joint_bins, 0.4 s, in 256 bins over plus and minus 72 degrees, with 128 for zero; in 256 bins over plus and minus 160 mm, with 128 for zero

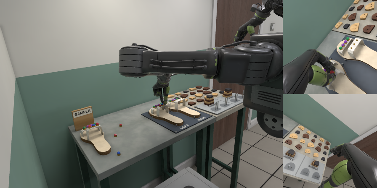R joints 121 68 -79 122 -89 96 -127, 395 -271 350, 0 0 -100, 100 0 0, 96, tips 15 -12 123, 21 106 124, 4 106 125, -13 107 122, -28 104 102. L joints 99 57 -111 114 60 -50 55, 494 200 88, -2 -2 -100, -96 27 1, 6, tips 15 -36 125, 24 -56 126, 6 -57 126, -10 -41 60, -21 -40 54. Torso joints 382. Camera -267 688 424, 86 -40 -30, -44 -90 -7

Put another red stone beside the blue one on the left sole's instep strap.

128 128 128 128 128 128 128 255 128 128 128 128 128 128 128 128 128 128 128 128 128 128 128 126 128 128 128 126 129 129 0 128 128 128 128 128 128 128 128 128 128 128 128 128 128 128 128
